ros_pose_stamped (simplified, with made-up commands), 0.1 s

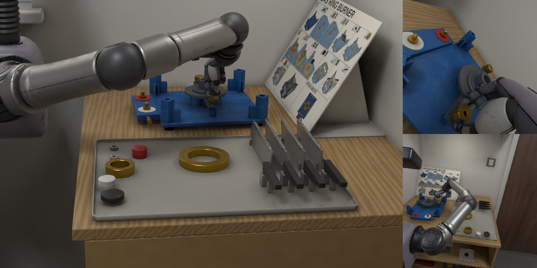R 517 -32 73, 0 -1 -100, -12 99 -1, 18, tips 11 23 104, 20 54 105, 5 54 105, -9 36 47. Base. Camera 290 -1520 549, 12 93 -36, 99 -13 2
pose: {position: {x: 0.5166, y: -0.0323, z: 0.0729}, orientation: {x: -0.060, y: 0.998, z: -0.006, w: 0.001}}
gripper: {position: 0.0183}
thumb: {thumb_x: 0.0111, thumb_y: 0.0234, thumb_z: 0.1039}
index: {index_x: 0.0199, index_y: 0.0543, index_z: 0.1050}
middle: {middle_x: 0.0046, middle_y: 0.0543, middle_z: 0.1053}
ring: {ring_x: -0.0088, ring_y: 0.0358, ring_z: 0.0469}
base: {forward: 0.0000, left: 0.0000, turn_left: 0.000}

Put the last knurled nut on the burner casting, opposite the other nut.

pose: {position: {x: 0.5157, y: -0.0318, z: 0.0726}, orientation: {x: 0.244, y: 0.970, z: -0.001, w: -0.004}}
gripper: {position: 0.0036}
thumb: {thumb_x: 0.0136, thumb_y: 0.0393, thumb_z: 0.0989}
index: {index_x: 0.0190, index_y: 0.0464, index_z: 0.1025}
middle: {middle_x: 0.0046, middle_y: 0.0468, middle_z: 0.1026}
ring: {ring_x: -0.0088, ring_y: 0.0358, ring_z: 0.0468}
base: {forward: 0.0000, left: 0.0001, turn_left: 0.000}
